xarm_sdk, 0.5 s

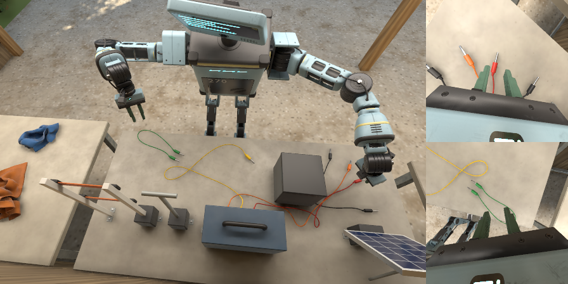R 386 -383 230, 32 14 -94, 42 -91 0, 31. L 523 641 75, -13 35 -93, 92 39 2, 31. Base. Camera 930 19 997, -50 -7 -86, -9 100 -2
right.set_servo_cartesian([385.9, -383.4, 230.5, 179.7, -20.2, 25.0])
right.set_gripper_position(238)
left.set_servo_cartesian([522.7, 641.1, 74.5, 178.8, -21.9, 113.6])
left.set_gripper_position(243)
base.move(0.0, 0.0, 0.0)

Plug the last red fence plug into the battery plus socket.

right.set_servo_cartesian([385.9, -383.4, 230.3, 179.7, -20.2, 25.0])
left.set_servo_cartesian([519.2, 640.0, 27.5, 178.9, -22.0, 112.7])
base.move(0.1, 0.0, 0.0)
